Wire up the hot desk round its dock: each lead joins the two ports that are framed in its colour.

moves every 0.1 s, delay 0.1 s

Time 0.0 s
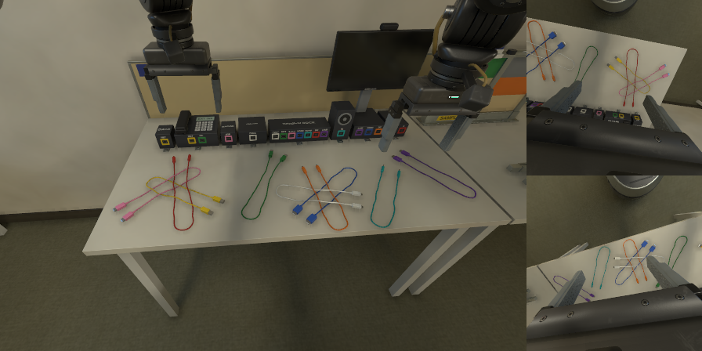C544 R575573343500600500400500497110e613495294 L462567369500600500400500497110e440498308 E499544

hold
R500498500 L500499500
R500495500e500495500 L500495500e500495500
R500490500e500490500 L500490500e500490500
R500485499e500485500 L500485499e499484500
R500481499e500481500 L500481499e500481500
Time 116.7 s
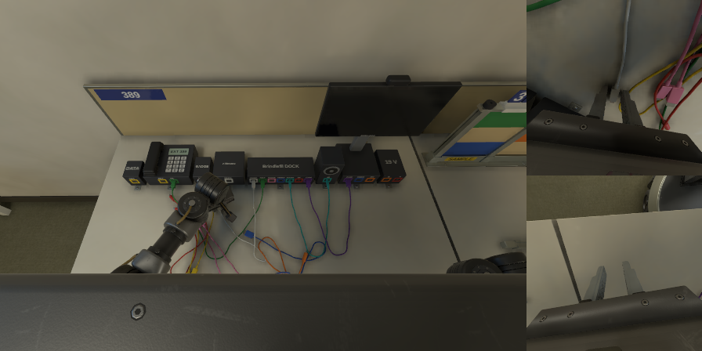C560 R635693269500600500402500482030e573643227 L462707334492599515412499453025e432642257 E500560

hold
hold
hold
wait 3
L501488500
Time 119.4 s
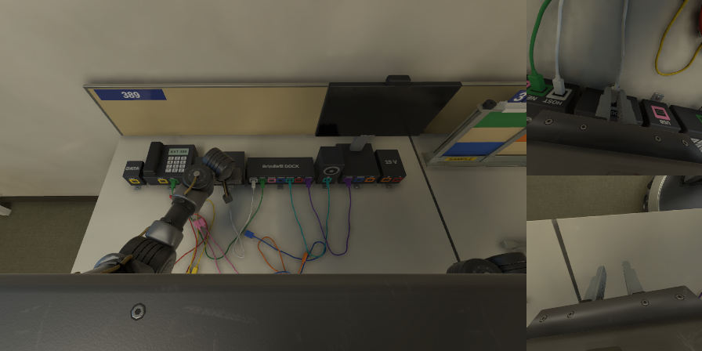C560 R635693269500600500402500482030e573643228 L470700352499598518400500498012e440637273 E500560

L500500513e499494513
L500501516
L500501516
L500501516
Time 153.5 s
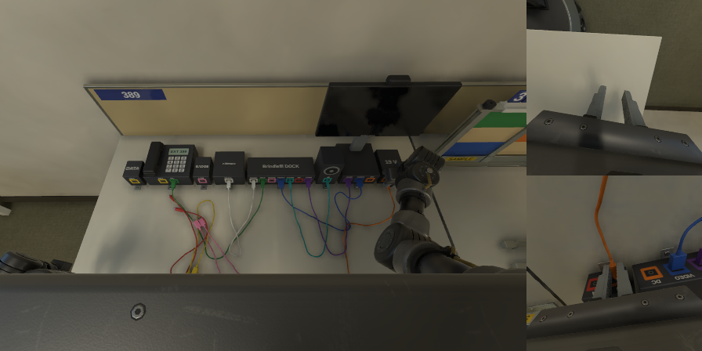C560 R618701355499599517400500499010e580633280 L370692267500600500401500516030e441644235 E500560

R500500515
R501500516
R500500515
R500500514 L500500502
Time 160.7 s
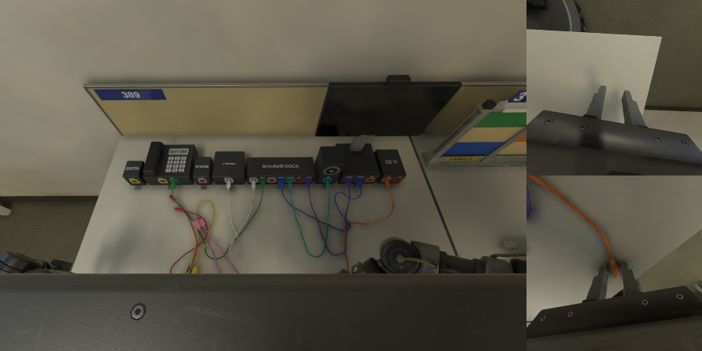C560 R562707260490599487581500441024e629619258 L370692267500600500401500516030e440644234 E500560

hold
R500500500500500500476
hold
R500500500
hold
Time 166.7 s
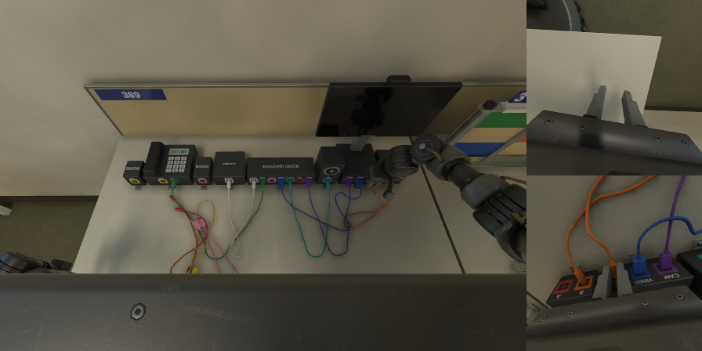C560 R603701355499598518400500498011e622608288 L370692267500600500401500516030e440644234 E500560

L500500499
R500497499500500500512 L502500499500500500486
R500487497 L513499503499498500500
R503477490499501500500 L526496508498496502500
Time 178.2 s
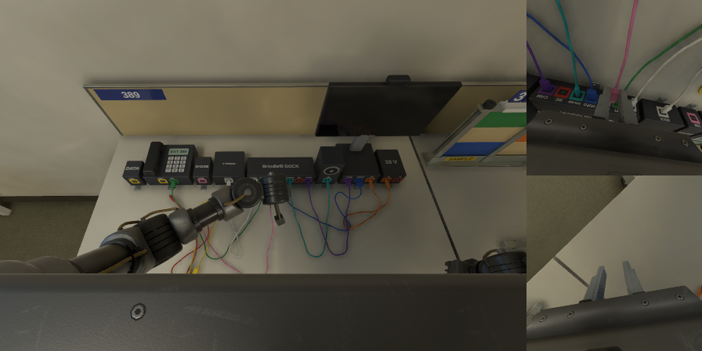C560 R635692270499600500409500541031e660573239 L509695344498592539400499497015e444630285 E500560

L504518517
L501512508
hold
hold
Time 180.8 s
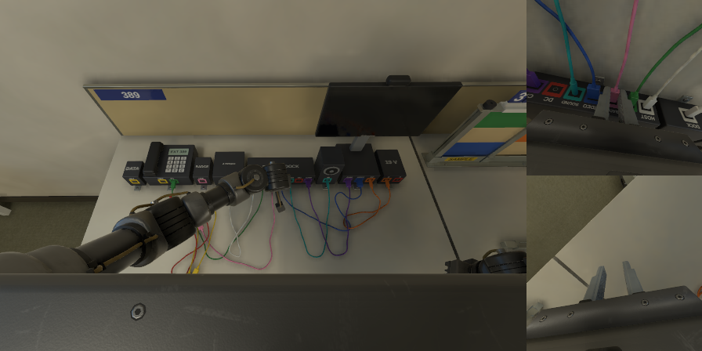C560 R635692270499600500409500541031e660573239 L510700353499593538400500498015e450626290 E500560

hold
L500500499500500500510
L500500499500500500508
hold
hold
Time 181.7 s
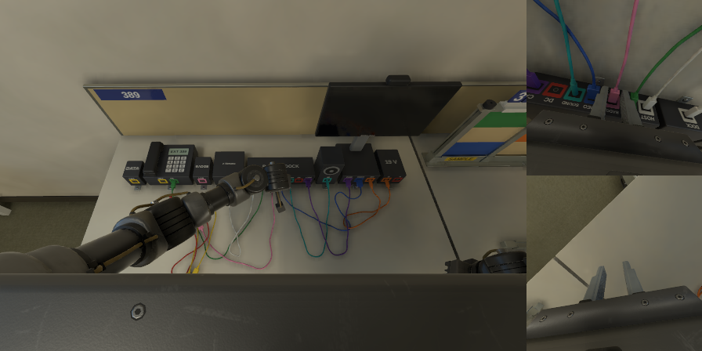C560 R635692270499600500409499541031e660573239 L510699353499593538400500498016e450627290 E500560

L488477481498498500500
L472480470496496500500
L456486466494493500500
L446492467492491499500
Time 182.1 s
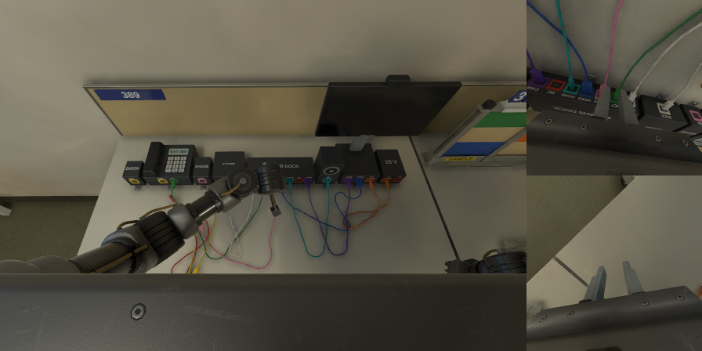C560 R635692270499600500409499541031e660573239 L500691342498594533400500492016e440634279 E500560

L443497471490490499500
L441500472490489499500
L441501473490488499500
L441501473489488499500
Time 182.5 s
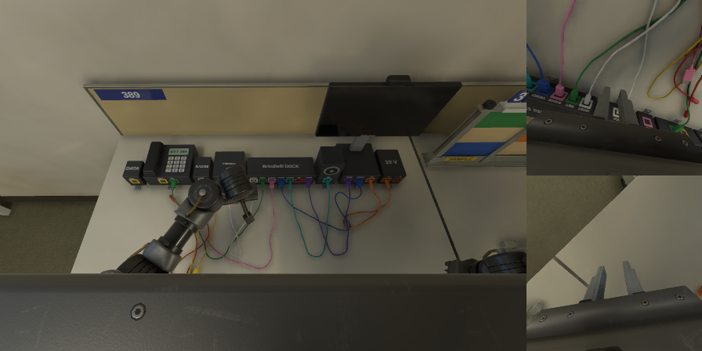C560 R635692270499600500409499541031e660573239 L477690330497598519403501477016e438642256 E500560

L442501473489488498500e521506461
L440503472490489498500e523503467
L444508473492491498500
L450516476493492498500
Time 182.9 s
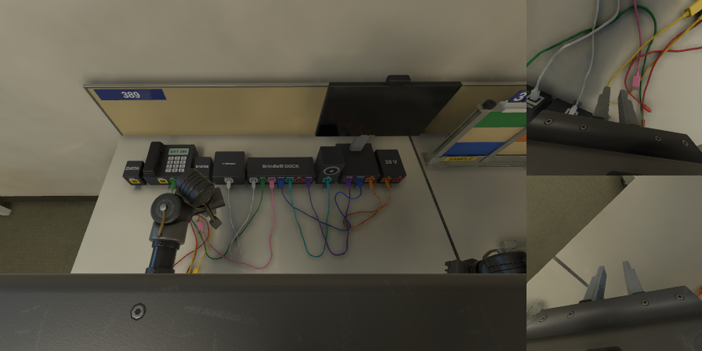C560 R635692270499600500409499541031e660573239 L453691319499600505407501463016e447644242 E500560

L459520480495494499500
L471519486497496500500
L483512493
L493505497
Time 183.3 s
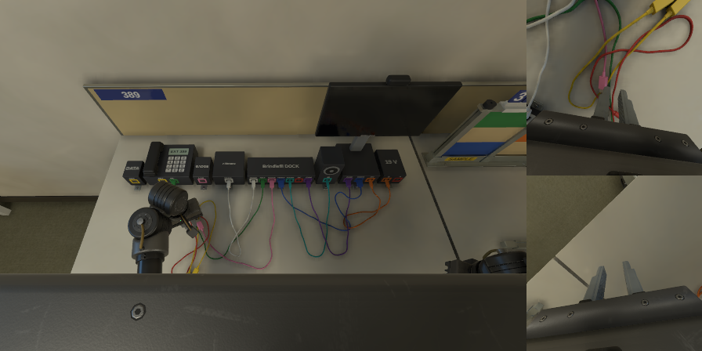C560 R635692270499600500409500541031e660573239 L441698313500600500410500457016e445644238 E500560

hold
hold
L500500500
hold
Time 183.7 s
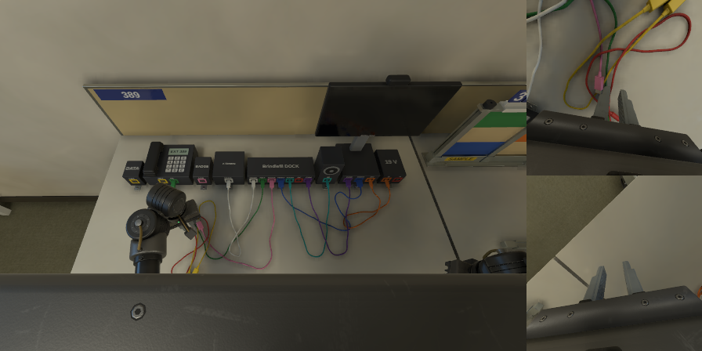C560 R635692270499600500409499541031e660573239 L440698313500600500410500457016e444644238 E500560

hold
L502504498
L506510495499500500500
L507515494499501500500
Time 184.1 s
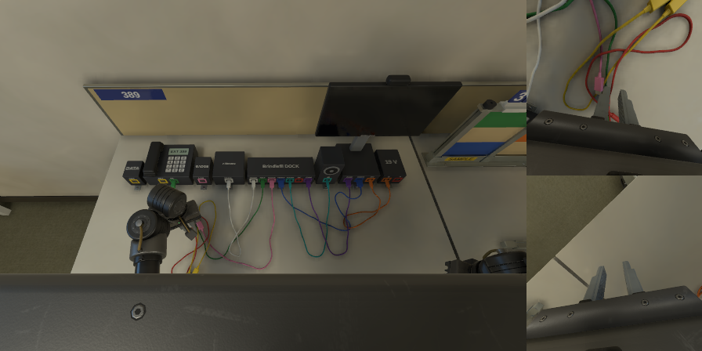C560 R635692270499600500409500541031e660573239 L441700312500600500410500457016e443644237 E500560

L504517497
L501514499
L499507500
hold
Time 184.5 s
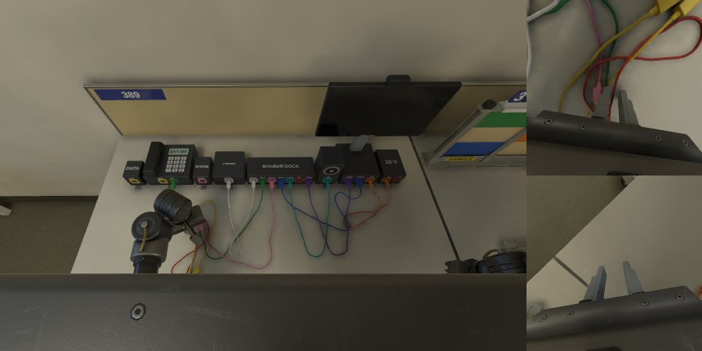C560 R635692270499600500409500541031e660573239 L442706311500600499409499458016e439644237 E500560

hold
hold
L500500500500500500484
hold
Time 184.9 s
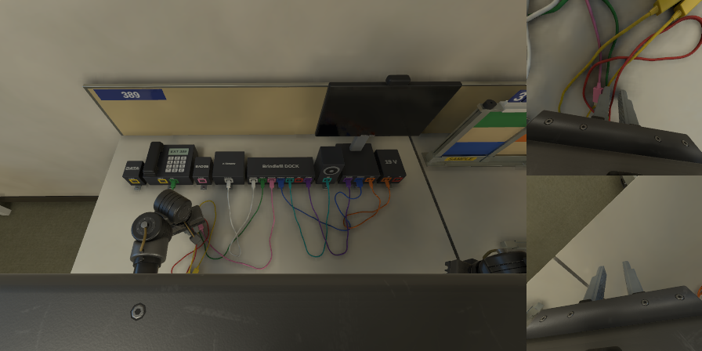C560 R635692270499600500409499541031e660573239 L442706311500600499409499458016e439644237 E500560

hold
hold
hold
hold
hold
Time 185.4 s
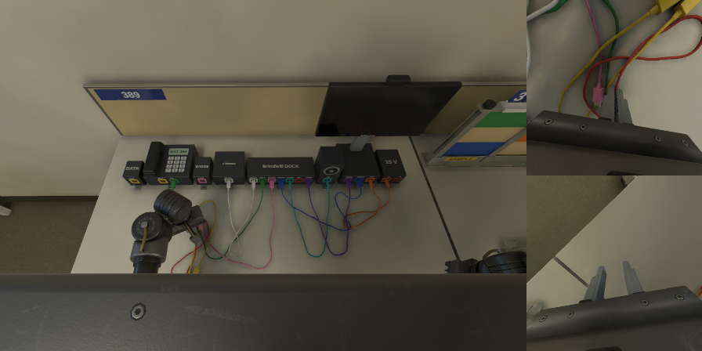C560 R635692270499600500409499541031e660573239 L442706311500600499409499458003e439644237 E500560

hold
Le500500494
hold
Le498500493
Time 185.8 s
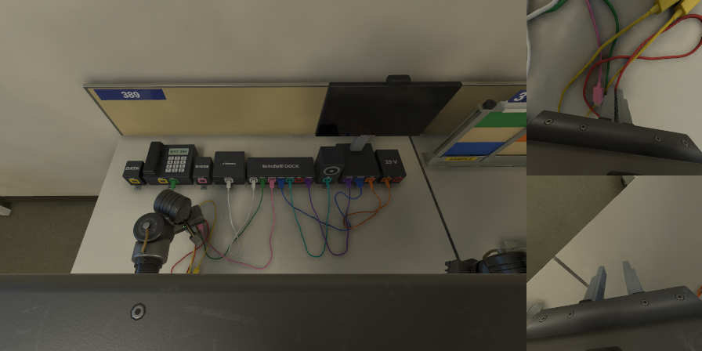C560 R635692270499600500409500541031e660573239 L442706311500600499409500458003e439644235 E500560

L500499500
hold
hold
L501487497e497499494
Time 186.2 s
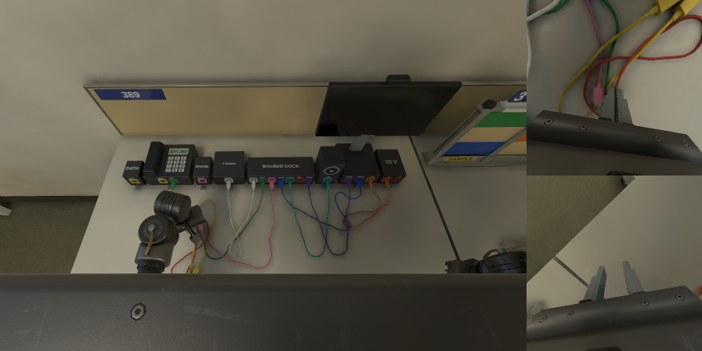C560 R635692270499600500409500541031e660573239 L442705311500600499409499458003e438644234 E500560

L502473493501500499500e495499488
L505463489506503499500e494498478
L508459487511507499500
L514455485515511499500
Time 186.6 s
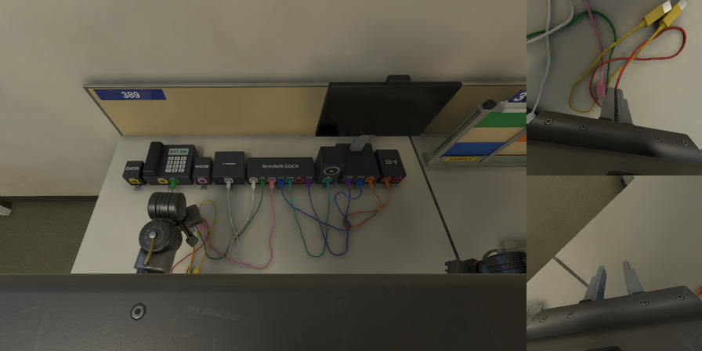C560 R635692270499600500409500541031e660573239 L444692307501600508408504462003e436644226 E500560

L520453485516514499500
L524453484517516498500
L527454483517518498500
L533460480515520497500
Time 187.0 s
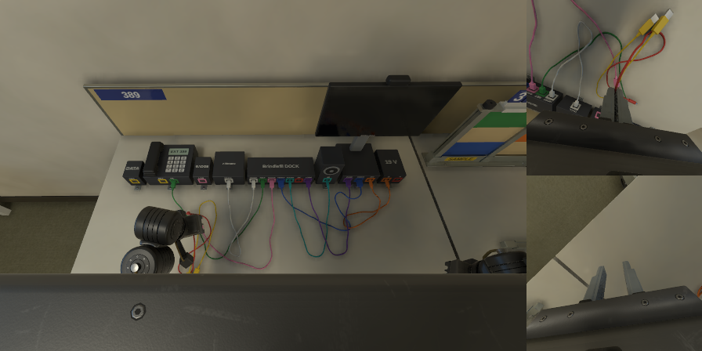C560 R635692270499600500409500541031e660573239 L454672301507595530402512485003e433640211 E500560

L538467477512522497500
L544477473508523496500
L547485470505525497500
L549491469503525497500
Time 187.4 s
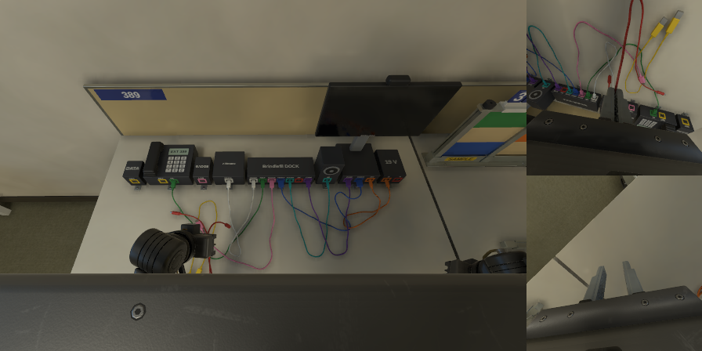C560 R635692270499600500409500541031e660573239 L471662290523590537403516519003e433637201 E500560

L549493469502526498500
L550493469502526498500
L549493468502526498500
L546499467501526500500
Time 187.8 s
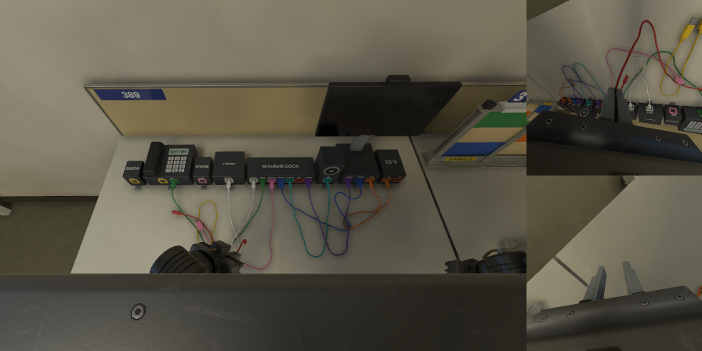C560 R635692270499600500409500541031e660573239 L491659278537588529417517553003e435636198 E500560

L537508468500525503500
L511523476500523510500
L485537486500522516500
L469545493500521518500e477503512
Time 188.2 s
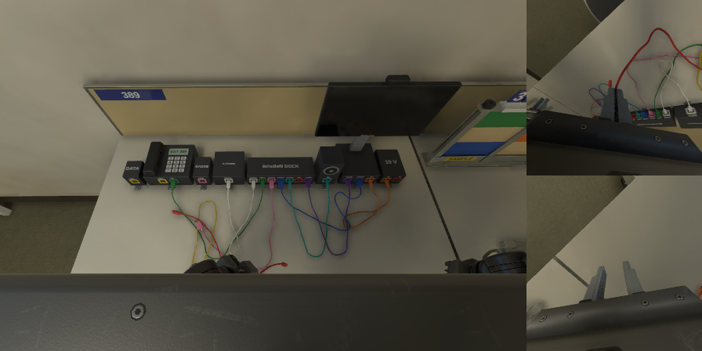C560 R635692270499600500409499541031e659573239 L497667268533593517438508578003e430637202 E500560

L465545496499519518500
L464544497498518517500
L465543497496517516500
L467543496494515515500
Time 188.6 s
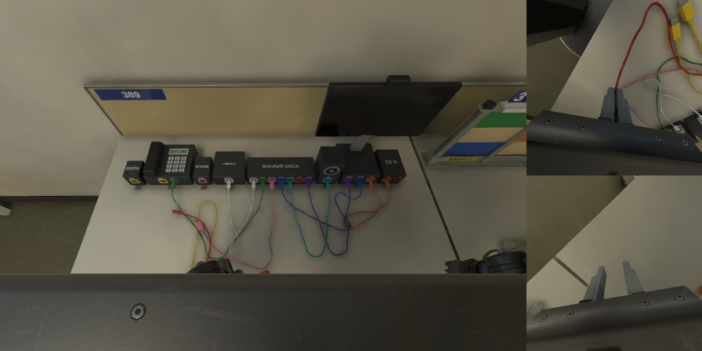C560 R635692270499600500409500541031e660573239 L483686266514599508461498592003e423638206 E500560

L469541497493512514500
L475536498495508509500
L480532498497505504500
L485526499
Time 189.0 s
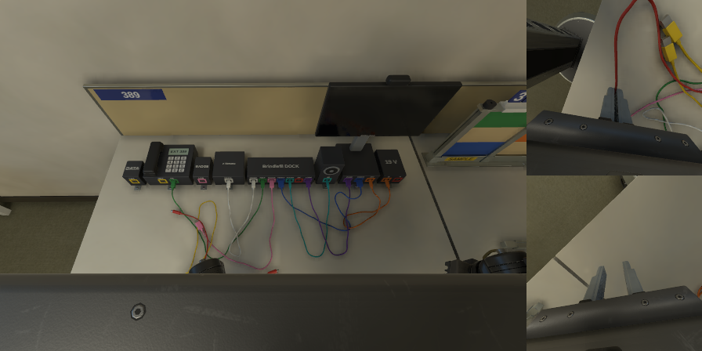C560 R635692270499600500409500541031e660573239 L472702265500600500473500596003e418639211 E500560

L490520498
L494511499500500500500
L498504500
hold
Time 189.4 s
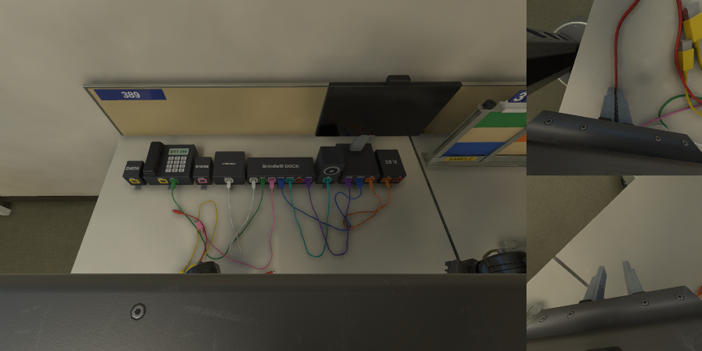C560 R635692270499600500409500541031e660573239 L469707265500600499474501596003e415638213 E500560

hold
hold
hold
hold
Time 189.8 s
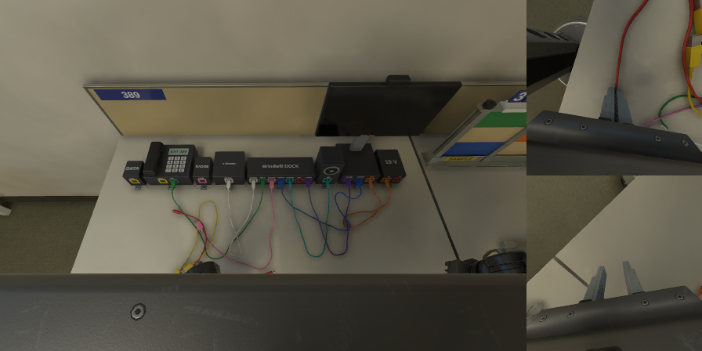C560 R635692270499600500409500541031e660573239 L469707265500600499474501596003e414638213 E500560

hold
hold
hold
hold
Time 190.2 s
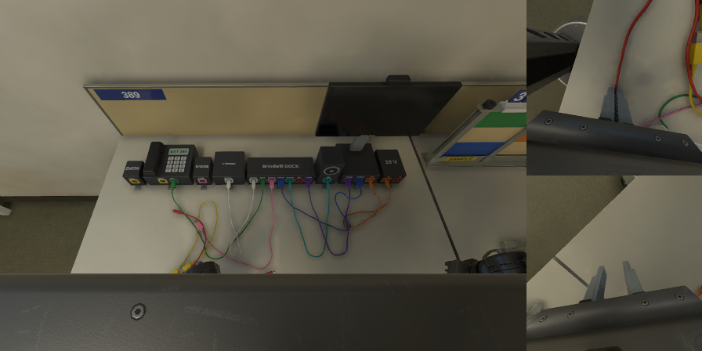C560 R635692270499600500409499541031e660573239 L469707265500600499474501596003e414638213 E500560

hold
hold
hold
L500500500500500500512
hold
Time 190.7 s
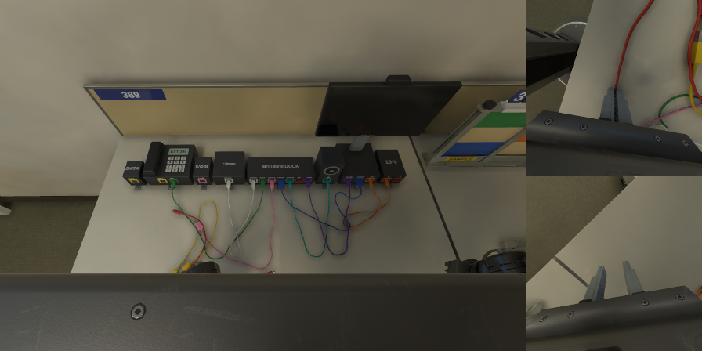C560 R635692270499600500409500541031e660573239 L469707265500600499474501596003e414638213 E500560

hold
hold
L500493500500499500500
L500481501500498500500
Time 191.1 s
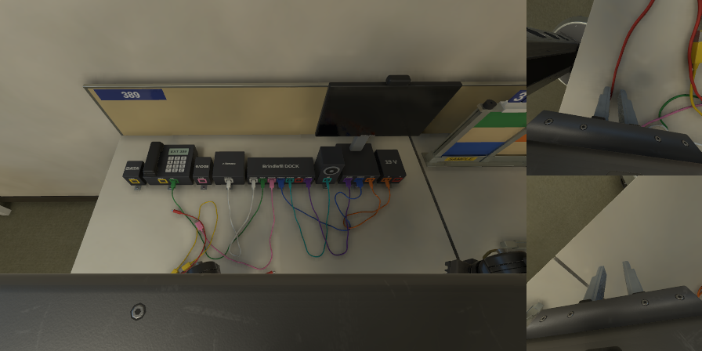C560 R635692270499600500409500541031e660573239 L469707265500600499474501596015e415638213 E500560

L494470503501490499509
L483465508501477499500
L470469512501465499500
L461478515501458498500
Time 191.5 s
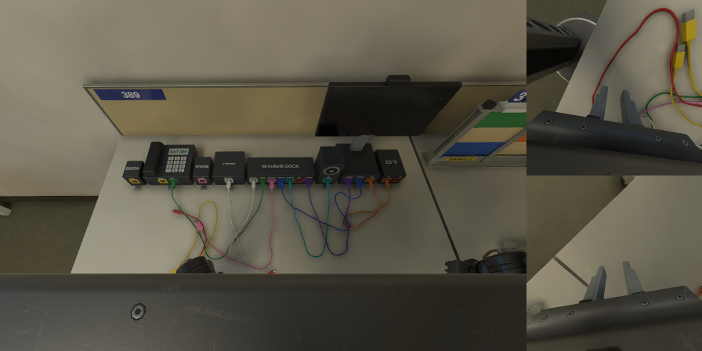C560 R635692270499600500409499541031e660573239 L465695267502600500453500588024e426636199 E500560

L458488517502455499500
L459495518503454499500
L460498518503455500500
L461499517503454500500
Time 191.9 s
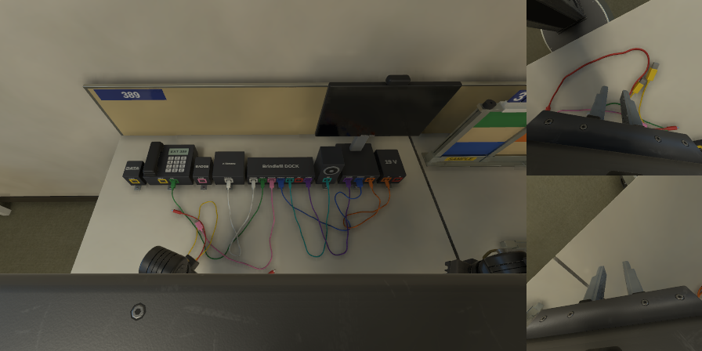C560 R635692270499600500409499541031e660573239 L448690273503600504410501543024e437634194 E500560

L463500517503455500500
L464500516503455501500
L464500516503455501500
L464501516503455502500
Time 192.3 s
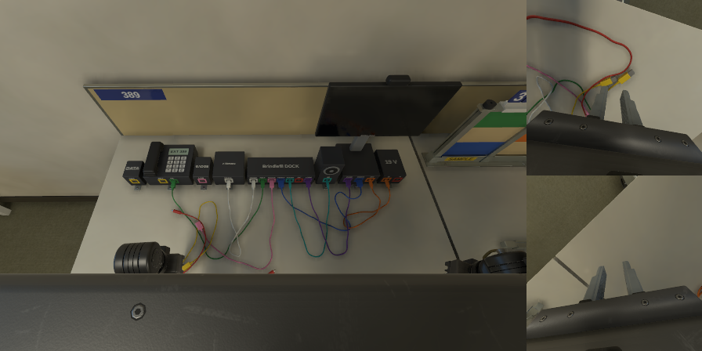C560 R635692270499600500409499541031e660573239 L433690280498600508402500480024e438636198 E500560

L464501516503455502500
L462500516502455502500
L461500517502455502500
L459499518502455503500
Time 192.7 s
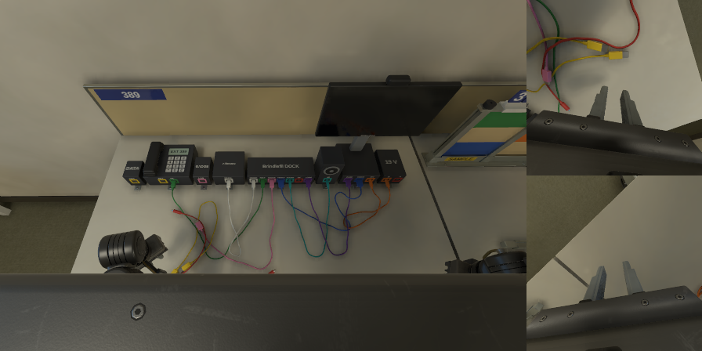C560 R635692270499600500409500541031e660573239 L418690286490599508434500425024e428639206 E500560

L456499519501457503500
L454500520501460502500
L459500518501469502500
L469500513500480502500
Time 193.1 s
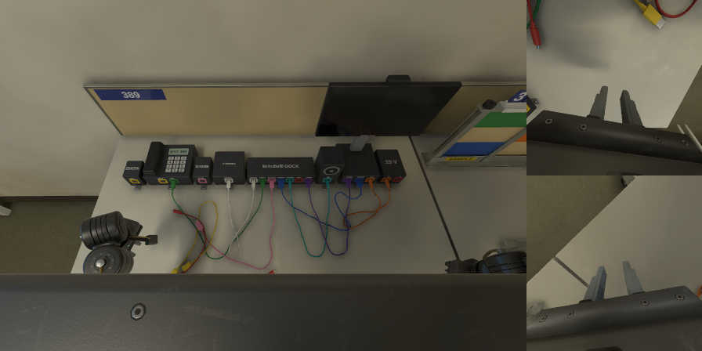C560 R635692270499600500409500541031e660573239 L399690294484599502488500401024e420641219 E500560

L481499507500491501500
L492499503500497500500
hold
hold
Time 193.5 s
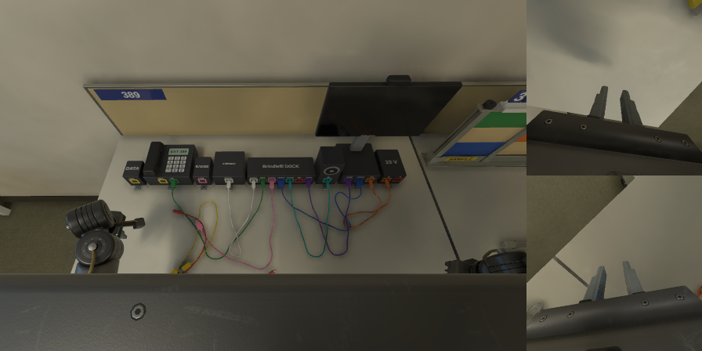C560 R635692270499600500409500541031e660573239 L393690297483599499502500400024e418641222 E500560

hold
B500500496
B500500483
B500500465
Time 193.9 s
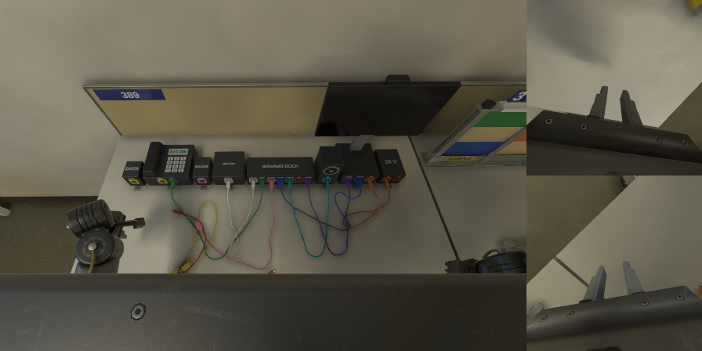C560 R635692270499600500409500541031e660573239 L393690297483599499501500400024e418641222 E500560

R501500498 L501500500 B500500449
L502499500 B500500439
R501500498 B500500434
L500500501 B500500435
